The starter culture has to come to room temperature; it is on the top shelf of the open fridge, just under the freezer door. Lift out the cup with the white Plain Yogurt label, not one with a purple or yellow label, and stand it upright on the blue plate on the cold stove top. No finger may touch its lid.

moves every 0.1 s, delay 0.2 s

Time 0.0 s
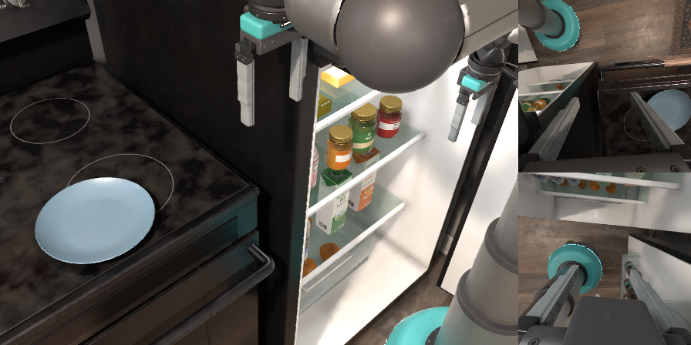C543 R616681484500600501576499565080e679599470 L507608403501600501425501434080e527545338

hold
L499505501501497499500
L498512503504494498500
L497519505506490497500
L496524506508486497500
L497527507509484497500
L497527507509484497500
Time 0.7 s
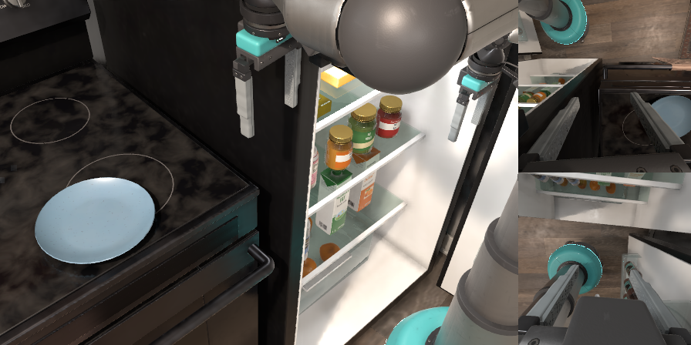C543 R616681484500600501576499565080e679599470 L506614405504600507433508426080e527545338

L498526507510484496500
L499526507510484496500
L500525506510484497500
L502524506510484497500
L502522504510485497500
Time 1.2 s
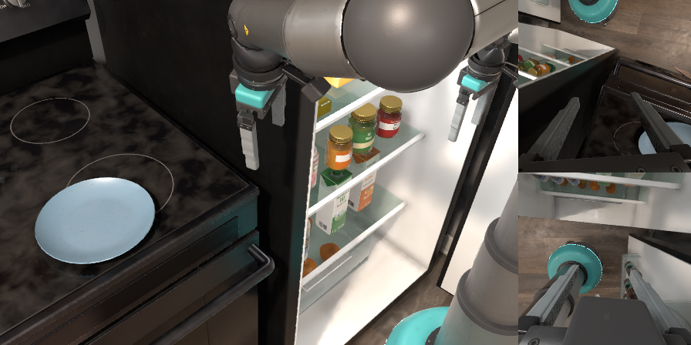C543 R616681484500600501576499565080e679599470 L505629408506596526459526412080e528544337

L503522504511485497500
L504520503511485497500
L506518503511484497500
L507517501511484498500
L508515500512485498500
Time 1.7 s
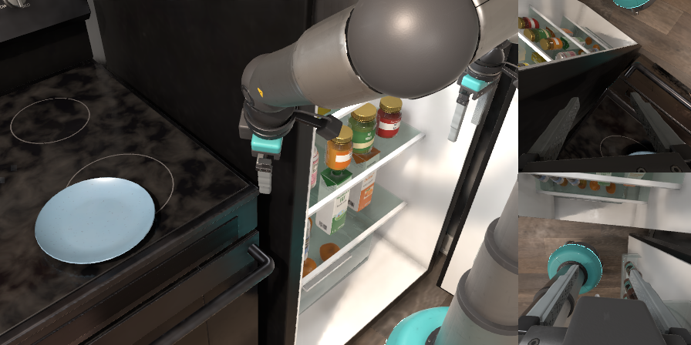C543 R616681484500600501576499565080e679599470 L506641410500589546491546412080e529545336

L509513500512486498500
L509512499512486498500
L510509498512485497500
L511508497512485497500
L513506497512486498500
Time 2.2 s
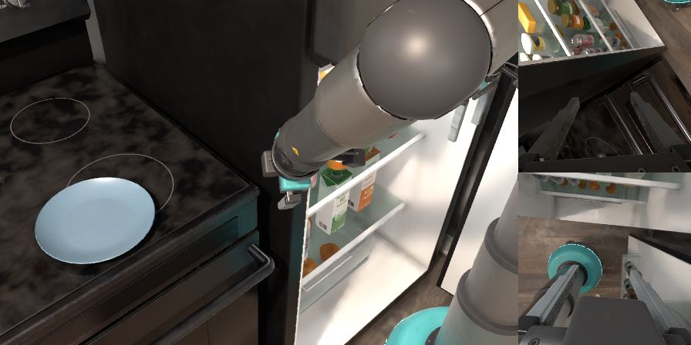C543 R616681484500600501576499565080e679599470 L511648410490578562514562423080e531548334

L514504497513486498500
L515502498513486498500
L517500500513486497500
L518498503513486497500e518518491
L519496505513487497500
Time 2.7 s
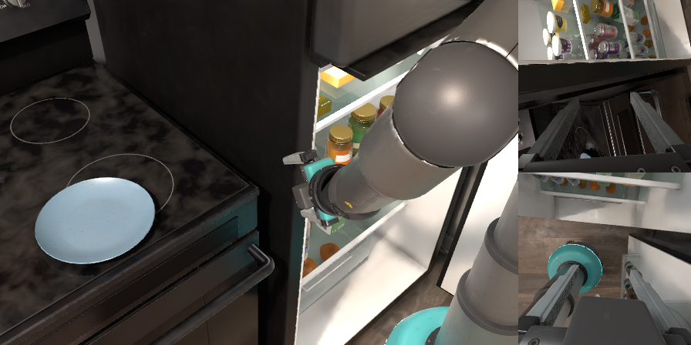C543 R616681484500600501576499565080e679599470 L518651408475563573535577446080e538555329

R498503499 L520493509513487497500
R496508496 L522490512514487497500
R492514493 L521488516514488497500
R489519490 L521486519514488496500
R487522489 L520484523514488496500
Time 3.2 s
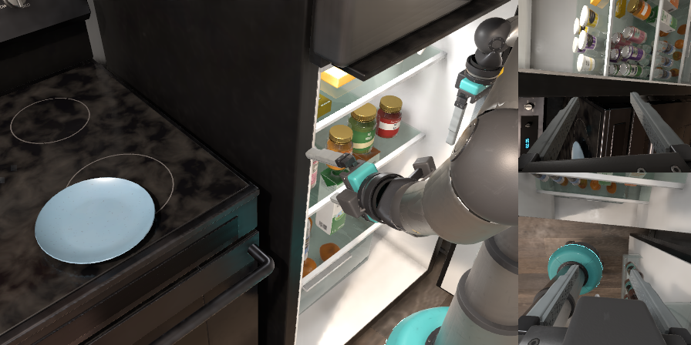C543 R615683483500600501576499565080e677600470 L528647413459546579550584477080e549565324

R487523489 L519482525514488496500
R487522489 L518480527514488496500
R486522488 L517479528514488495500
R488520490 L513481527513489495500e535526512
R491515493 L509484523510491496500
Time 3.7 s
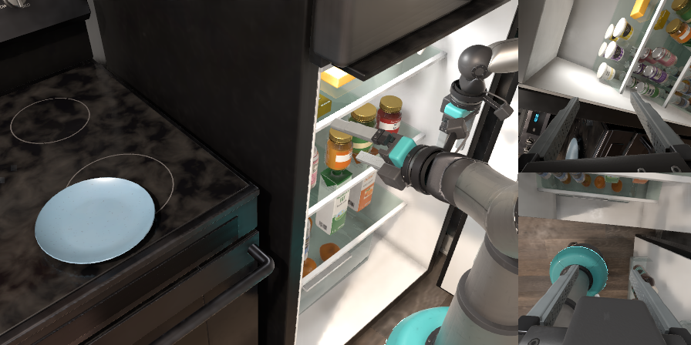C543 R608695477500600500576499565080e668605465 L539638425444530577558581511080e567579323

R495509496 L505489515506495498500
L502495506503498499500
L500499501
hold
hold
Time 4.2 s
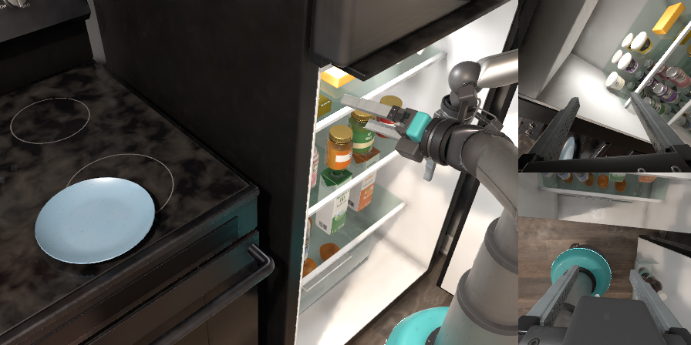C543 R605701474500600500576499565080e662607462 L543632434437523574560575528080e579588328

R500503500e501503501 L500503500e500503500
R500510500e501510501 L500510500e500510500
R500518500e500518500 L500518500e500518500
R500523500e499522499 L500524500e500522501
R500525500e498522499 L500526500e500523501
R500524500e499521500 L500524500e500522501
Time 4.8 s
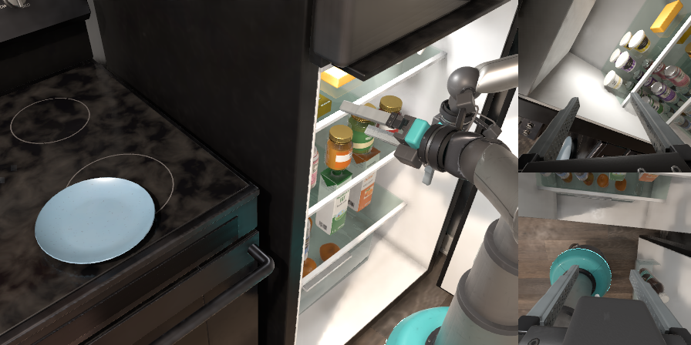C543 R605705474500600500576499565080e662611462 L543636434437523574560575527080e579593328

R500519500e501521501 L500519500e500520499
R500510500e504516501 L500510500e500514498
R500503500
L500500500
hold
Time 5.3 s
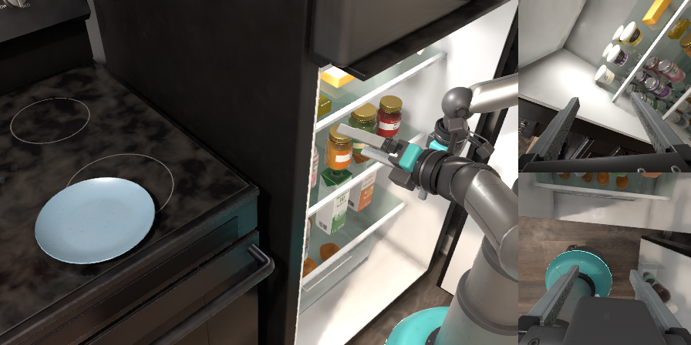C543 R605716474500600500576500565080e662622462 L543647434437523574560575528080e579604328

hold
L500501501
L498503507502498497500
L496507514505496493500
L494510520507493489500
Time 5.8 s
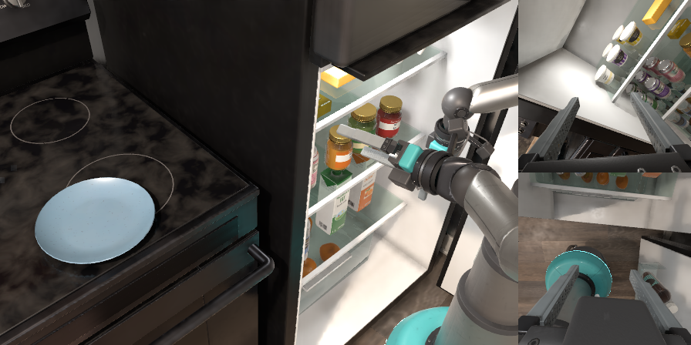C543 R605716474500600500576499565080e662622462 L542648434437523574560575528080e579604328

L491512523509491487500
L489512524509491486500
L487512524509491486492
L484512523509491486500
L483513523509491487500
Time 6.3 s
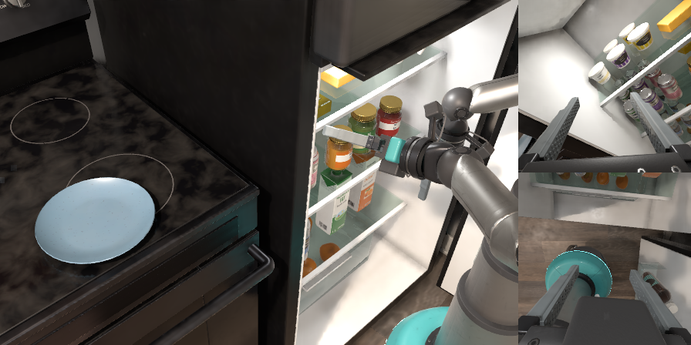C543 R605716474500600500576499565080e662622462 L538653446432527568569555547080e584613339

L483513523509491487500
L482513523509490486500
L480513523509490486500
L477514524508491486500
L472515527508491487500e487508537
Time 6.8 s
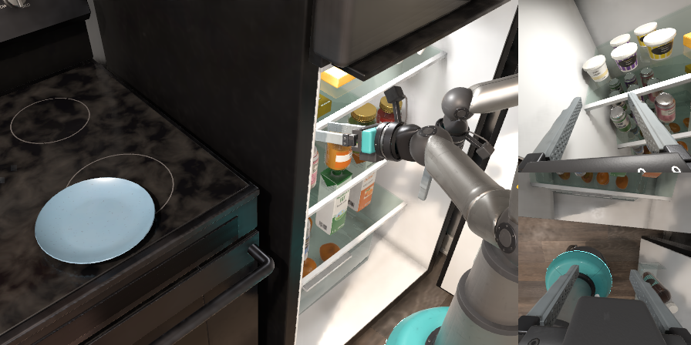C543 R605716474500600500576499565080e662622462 L527660460428534560568524569072e586623360

L467515528508491488500e483506540
L468513525507493491500e483503536
L471510520505495494500
L478507515503497497500
L485505510
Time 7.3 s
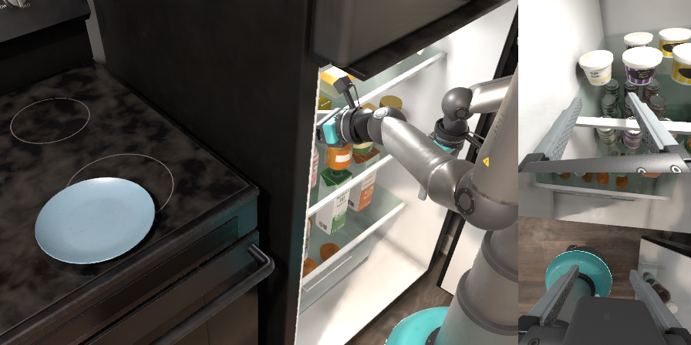C543 R605716474500600500576499565080e662622462 L512667473427540555561502580072e579626379

L493502505500500499500
hold
hold
hold
L489504503
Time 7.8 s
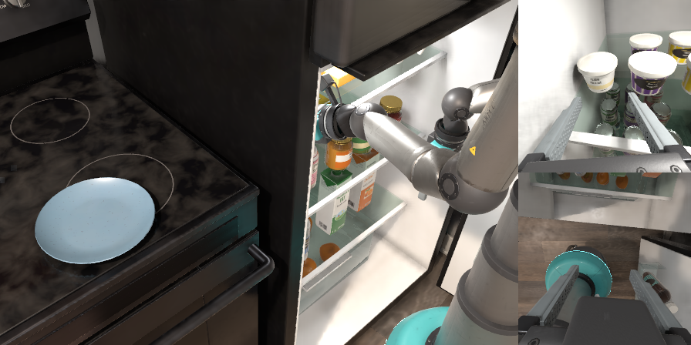C543 R605716474500600500576499565080e662622462 L507668476427541554560500580072e576625383

L479507507
L474507512
L476506515
L478503516
L481501514
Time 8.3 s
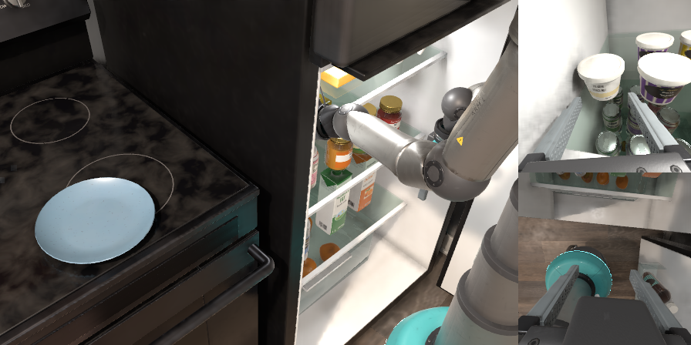C543 R605716474500600500576500565080e662622462 L499671480427541554560500580072e572624388

L485500511
L489500508
L493500505
L496500503
hold
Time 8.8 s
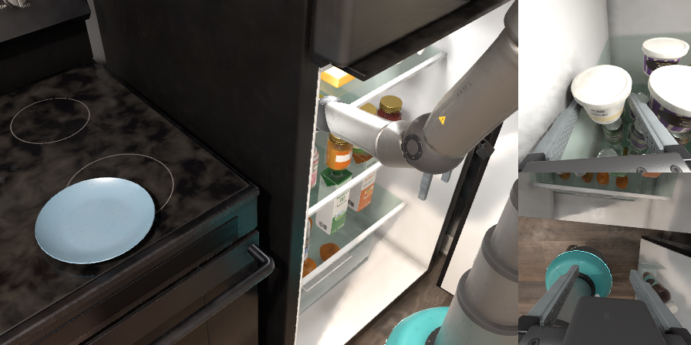C543 R605716474500600500576500565080e662622462 L491671486427541555560500580072e566621399

hold
L499500500500500500496
hold
L499500500500500500496
L500500500
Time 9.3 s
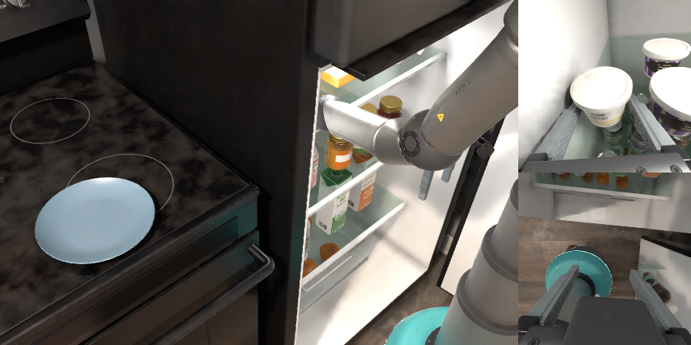C543 R605716474500600500576500565080e662622462 L490671487427541554559500580068e565620400

L500500500500500500496
hold
L500500500500500500496
hold
L500499500
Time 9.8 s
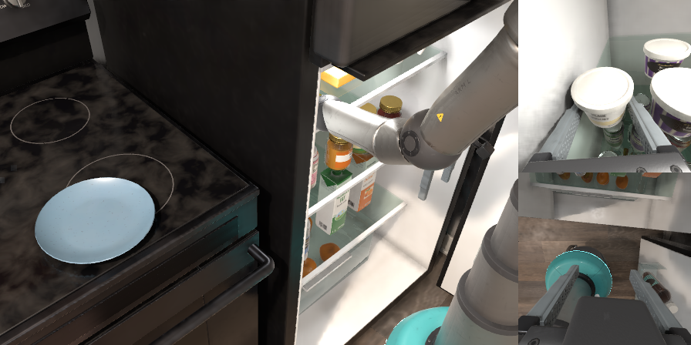C543 R605716474500600500576500565080e662622462 L490671487427541554559500580063e565620400

L501495499
L503491498
L509488494
L513488491
L510492493
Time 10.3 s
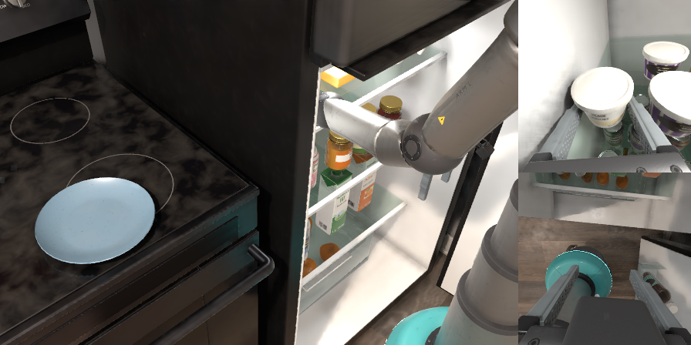C543 R605716474500600500576500565080e662622462 L491669486427541554559500580063e565621398

hold
hold
hold
L512499494500499501500
L526499486e517507481
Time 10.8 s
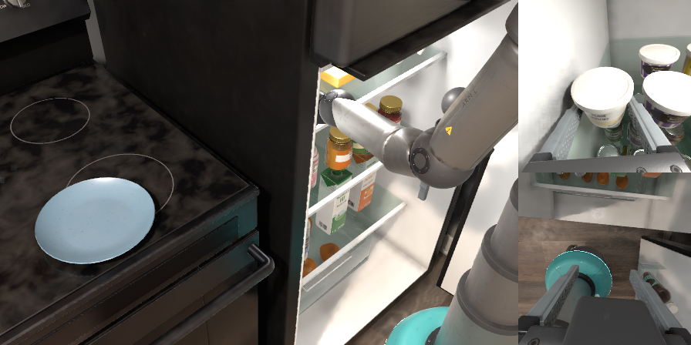C543 R605716474500600500576500565080e662622462 L494666484427541554560500580063e567623393

L538499478500498500500e525508471
L543497473
L545496470501498500500
L544495467
L542494465500498501500
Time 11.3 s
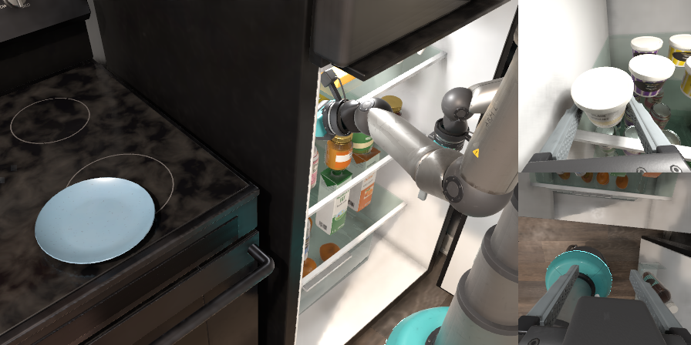C543 R605716474500600500576500565080e662622462 L511666473425541553558500582063e577626382

L540494463500498501500
L537493460500497500500
L534492457500497500500e527485461
L528492454501497500500
L521491451501496501500
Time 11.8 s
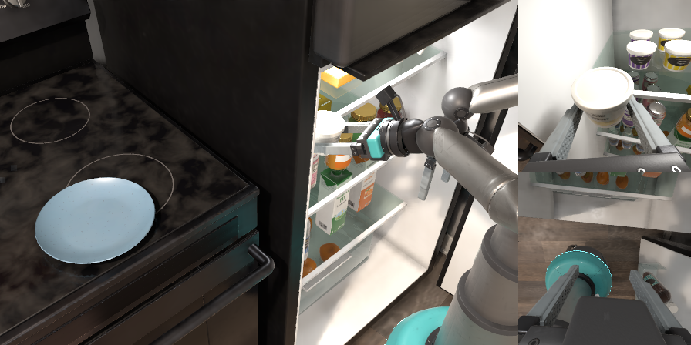C543 R605716474500600500576500565080e662622462 L532663453423541550554500584063e596623362

L512490448500493501500
L502489446500490500500
L488490447500488500500
L475491451500486501500
L464493456500485501500
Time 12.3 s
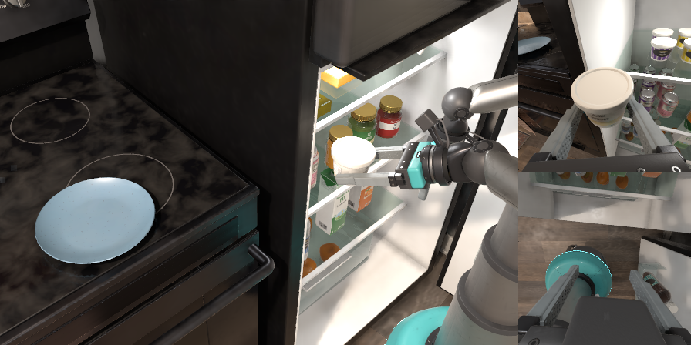C543 R605716474500600500576500565080e662622462 L539658425418541540544500590063e607611342

L458494461500485500500e490501496
L453495467500485500500e484507501
L450495473499486500500e480512507
L449496479499487500500e475515512
L447495484500487500500e470516515
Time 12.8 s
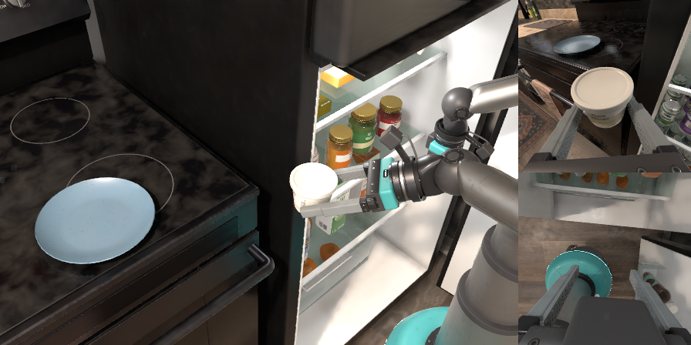C543 R605716474500600500576500565080e662622462 L518654404410540517518500598063e604609337

L446494487500488500500
L446493490500489500500
L446492492500490500500
L446491493500491500500
L447491494500491500500e458505521
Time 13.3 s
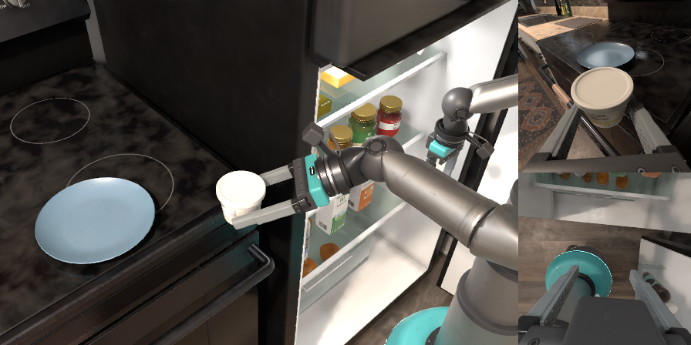C543 R605716474500600500576499565080e662622462 L489651397409541497496500600063e588617345

L447491495499492501500
L446490498499493501500
L446490501500493500500
L446492504500494500500
L448495505500496500500
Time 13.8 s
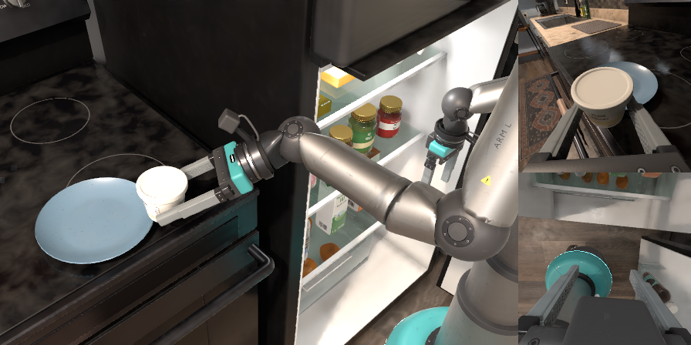C543 R605716474500600500576500565080e662622462 L459646395410540482481500598063e566620358

L456502505e466487524
L467510505e474487519
L480515503
L491515502500502500500
L498510502
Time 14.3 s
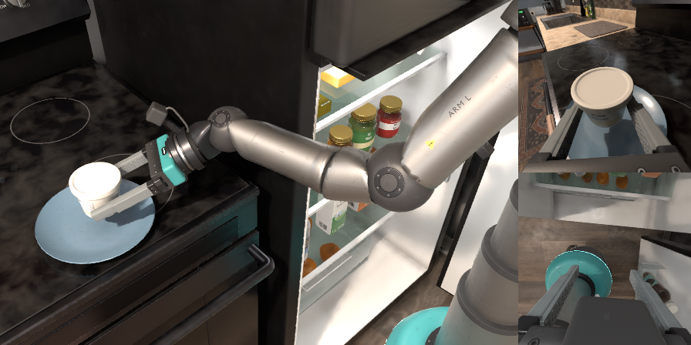C543 R605716474500600500576499565080e662622462 L436648397412541477475500597063e547614374

L500503501
hold
hold
L500501500
L499503501
L498504502
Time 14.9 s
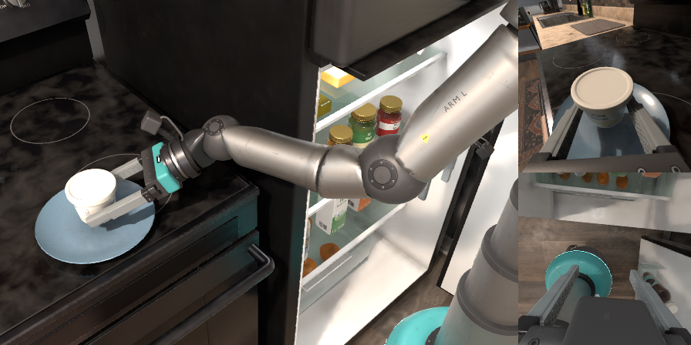C543 R605716474500600500576499565080e662622462 L434651397411541479476500597063e545613376

L498505502
L499505501
L499505501
L499505501
L498505501
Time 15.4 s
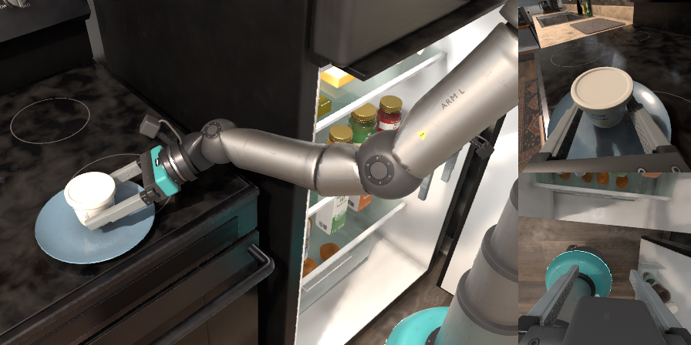C543 R605716474500600500576500565080e662622462 L434653397411541479476500597063e544613378

L498504501
L498505501
L499505501
L499503501
L500503500
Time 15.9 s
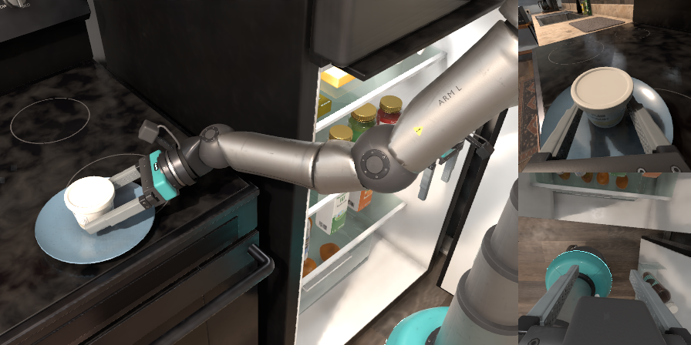C543 R605716474500600500576499565080e662622462 L433657398411541479476500597063e543612381

L500503499
L501503499
L500500500
hold
hold
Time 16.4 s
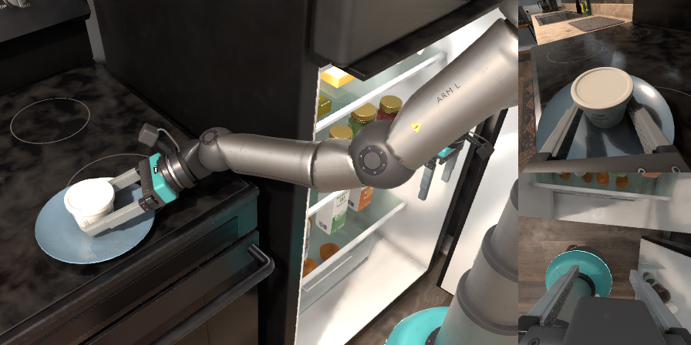C543 R605716474500600500576500565080e662622462 L432657398411540479476500597063e543611381

hold
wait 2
L501500500500500500517
hold
hold
L500500499
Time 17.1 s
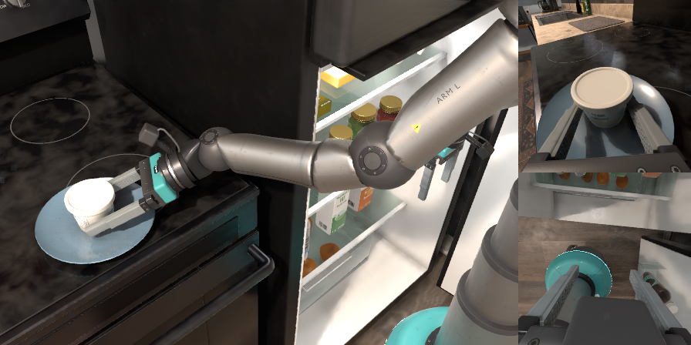C543 R605716474500600500576500565080e662622462 L433657398411540479476500597073e543612381

L501499500
L508496501499501500500
L516494503
L523491505500501500500
L526488507500502500500
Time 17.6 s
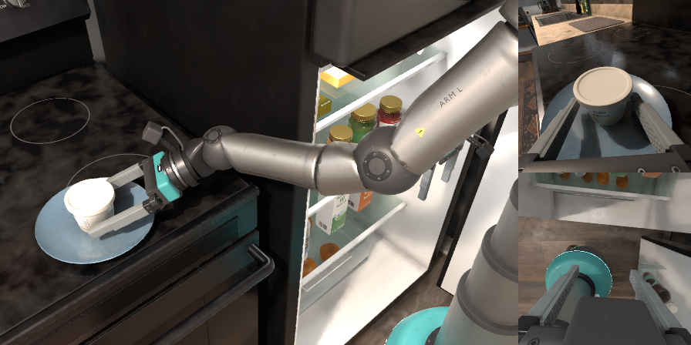C543 R605716474500600500576500565080e662622462 L436656399411540479477501597080e546614378

L527486506500503500500
L526484505500503500500
L522480506500504501500e514504481
L518477507500504501500e509501483
L513479506501503500500e505500487
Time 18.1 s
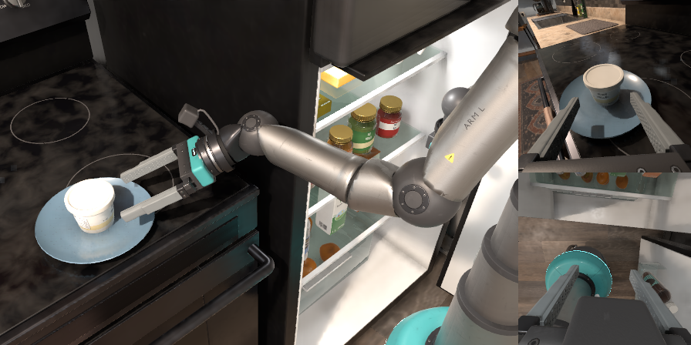C543 R605716474500600500576500565080e662622462 L449649401410541483482500598080e555618371

L508484505501503500500
L503491502
hold
L500500500
hold
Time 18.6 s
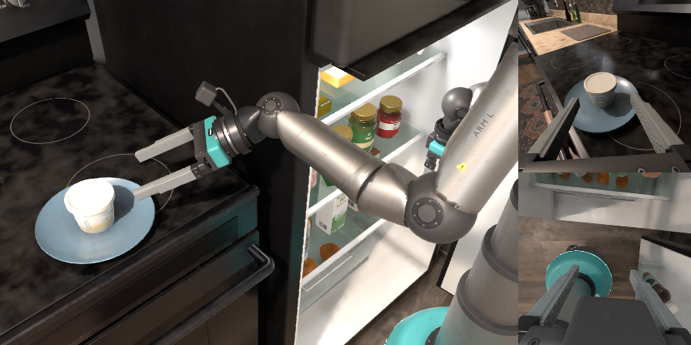C543 R605716474500600500576500565080e662622462 L454640404409540488487500599080e558618364

hold
hold
hold
hold
hold
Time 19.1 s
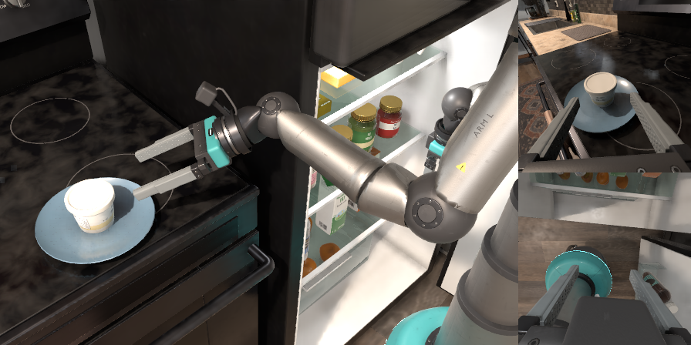C543 R605716474500600500576500565080e662622462 L454640404409540488487499599080e558618364

hold
hold
hold
hold
hold
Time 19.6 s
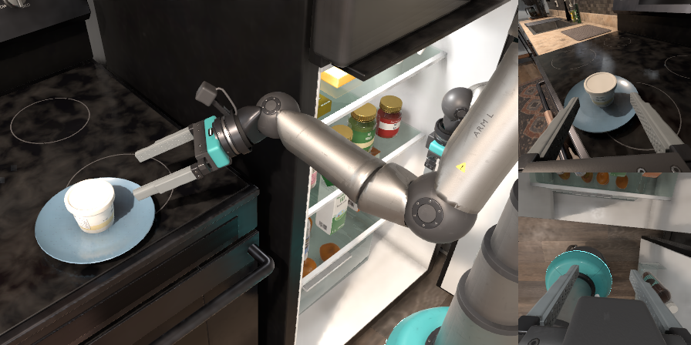C543 R605716474500600500576500565080e662622462 L454640404409540488487499599080e558618364

done
